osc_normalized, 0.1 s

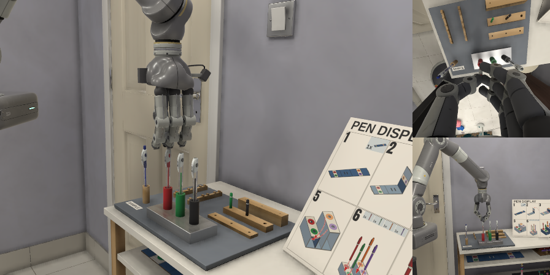R 570 -133 962, 1 0 -100, 44 -90 1, 0, tips 0 -9 175, 30 5 177, 0 8 178, -30 5 177. Base. Camera 648 -931 1118, 1 98 -19, 100 0 3

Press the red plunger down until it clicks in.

[-0.001, 0.000, 0.010, 0.000, 0.000, 0.000, 1.00, 0.000, 0.000, 0.000, 0.000, 0.000, 0.000, 0.000, 0.000, 0.000, 0.000, 0.000, 0.000, 0.000, 0.000, 0.000]
